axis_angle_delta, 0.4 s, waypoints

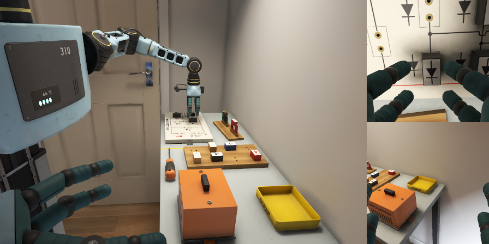R 383 -258 257, 69 71 -17, 71 -70 -2, 112, tips 19 -66 131, 19 66 131, -19 66 131, -19 -66 131. L 337 597 74, 1 0 -100, -22 98 -1, 33, tips 19 24 130, 19 -25 131, -19 -24 131, -19 25 131. Base. Camera 481 -428 435, -17 91 -37, 98 19 1

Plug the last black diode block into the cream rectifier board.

right position: 0.0 0.1 0.0
left position: 3.7 -8.8 4.9; rotation: -0.35 0.43 0.84 1.0; gripper: 4.8; thumb: 0.0 0.8 0.0; index: 0.0 -0.7 0.0; middle: 0.0 -0.8 0.0; ring: 0.0 0.7 0.0
base: 0.0 0.0 0.0
